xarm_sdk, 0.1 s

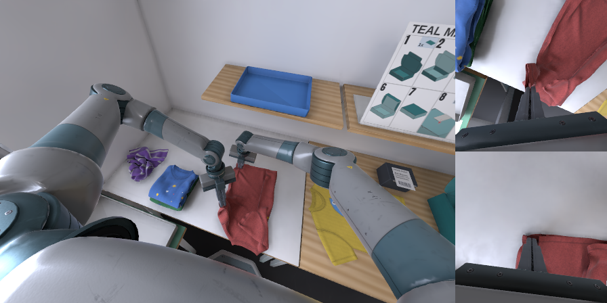R 637 115 802, 14 7 -99, 0 -100 -7, 1. L 368 126 902, -26 -20 -95, 62 -78 0, 2. Base. Head 18 52. Camera 128 25 1594, 58 19 -79, 31 -95 0
right.set_servo_cartesian([636.9, 115.3, 802.0, -175.8, -8.2, -0.6])
right.set_gripper_position(9)
left.set_servo_cartesian([368.0, 126.4, 902.2, -179.9, 19.0, 38.4])
left.set_gripper_position(13)
base.move(0.0, 0.0, 0.0)
head.move(18.1, 52.1)

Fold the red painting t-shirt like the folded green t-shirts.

right.set_servo_cartesian([637.4, 112.4, 808.6, -170.8, -8.1, -0.5])
right.set_gripper_position(4)
left.set_servo_cartesian([368.0, 110.3, 900.8, -179.9, 19.7, 37.4])
left.set_gripper_position(1)
